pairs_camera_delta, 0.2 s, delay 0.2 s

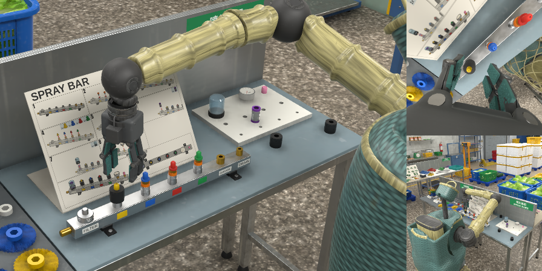R -184 73 1558, -5 84 54, 92 25 -30, 52. Base. Camera 1050, 4 -84 -54

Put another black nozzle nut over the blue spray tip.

position x=+74 y=-36 z=+53 rotation rx=+0.8 ry=-9.0 rz=-5.9
